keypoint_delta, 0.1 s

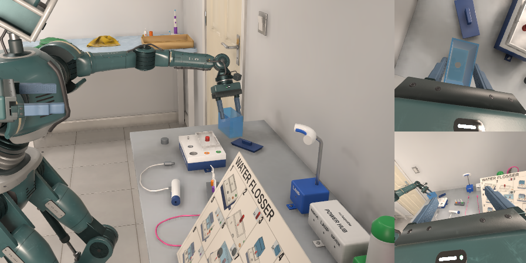R -298 288 841, 91 13 40, 40 4 -91, 110. L 122 619 1579, 16 90 -41, -93 0 -36, 59. Base. Camera 696, -1 40 92, 100 1 0

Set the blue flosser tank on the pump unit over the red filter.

L500500500504500502496500498 B500500500
